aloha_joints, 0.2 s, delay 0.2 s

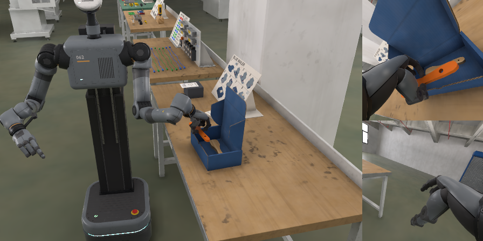R joints -13 27 3 128 58 -52 -5, 510 -223 145, 26 49 -83, 88 23 42, 52, tips 17 -1 124, 28 93 125, 6 44 75, -13 40 67. L joints 16 -4 27 102 -56 -115 70, 374 473 123, -16 -2 -99, 46 -89 -6, 7, tips 17 -29 108, 25 -59 110, 6 -45 63, -14 -43 56. Torso joints 693. Base. Camera 1727 211 907, -88 11 -46, 13 99 -1
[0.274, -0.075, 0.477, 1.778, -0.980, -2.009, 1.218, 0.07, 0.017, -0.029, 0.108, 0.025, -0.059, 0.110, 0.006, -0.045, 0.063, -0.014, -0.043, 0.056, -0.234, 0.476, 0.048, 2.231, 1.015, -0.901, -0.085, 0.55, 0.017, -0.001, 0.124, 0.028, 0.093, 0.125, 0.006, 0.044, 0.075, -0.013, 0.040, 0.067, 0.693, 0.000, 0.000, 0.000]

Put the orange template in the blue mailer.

[0.272, -0.076, 0.477, 1.783, -0.980, -2.009, 1.216, 0.00, 0.019, -0.039, 0.103, 0.024, -0.047, 0.103, 0.006, -0.045, 0.063, -0.013, -0.042, 0.057, -0.237, 0.476, 0.050, 2.235, 1.015, -0.900, -0.086, 0.55, 0.017, -0.001, 0.124, 0.028, 0.094, 0.125, 0.006, 0.044, 0.074, -0.013, 0.040, 0.067, 0.693, 0.015, 0.000, 0.002]
